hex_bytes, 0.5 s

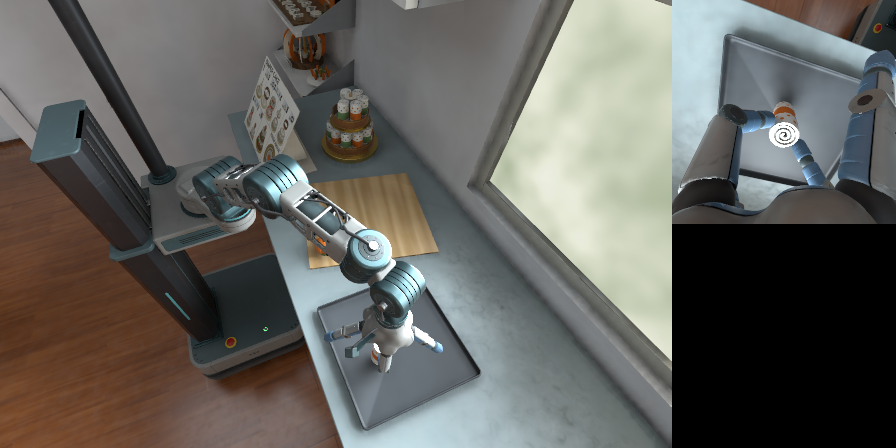R 92 756 260, 0 100 0, 10 0 99, 39, tips 0 -29 158, 121 0 141, 0 29 157, -120 0 142. Base. Camera 1683, -1 78 63, 100 2 0

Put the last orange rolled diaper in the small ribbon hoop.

82B8873367F77FD803D92800800800800800800800800800800800800800800800
